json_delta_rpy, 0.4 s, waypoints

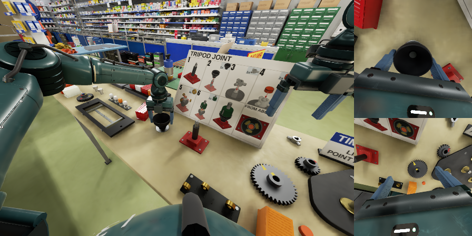R 400 -278 232, 0 0 -100, 0 -100 0, 110. L 539 128 49, 0 1 -100, 0 -100 -1, 86. Base. Camera 114 9 421, 77 8 -63, 10 -99 0

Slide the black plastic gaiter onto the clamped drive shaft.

{"right": {"position": {"x": 0.0, "y": 0.4, "z": 0.6}}, "left": {"position": {"x": -0.1, "y": -0.1, "z": 6.5}, "rotation": {"roll": 0.0, "pitch": 0.0, "yaw": 0.4}, "grip": 0.74}, "base": {"forward": 0.1, "left": 0.1, "turn_left": 0.0}}
